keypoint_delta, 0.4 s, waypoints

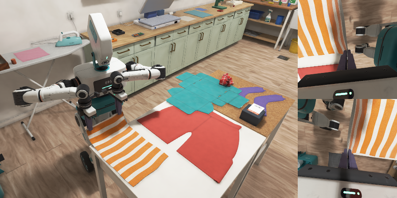R -318 860 880, 0 100 0, 70 0 -71, 4. L -166 861 1031, -1 100 0, -70 -1 71, 4. Base. Camera 1099, 2 59 81, 100 -3 0

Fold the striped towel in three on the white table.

R522478478504501495498501502 L521478477506500497499500503
